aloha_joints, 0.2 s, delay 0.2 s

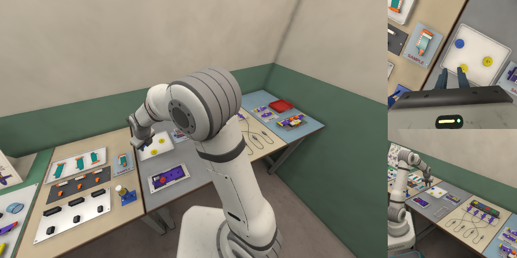R joints -53 25 106 6 33 -16, 392 466 895, 12 26 -96, 91 -42 0, 23. Torso joints 408. Base. Camera 5 159 1442, 71 8 -70, 11 -99 0
[-0.931, 0.443, 1.846, 0.101, 0.569, -0.280, 0.21, 0.408, 0.000, 0.000, 0.000]

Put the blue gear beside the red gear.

[-0.910, 0.636, 1.619, 0.113, 0.594, -0.319, 0.23, 0.408, 0.000, 0.000, 0.000]
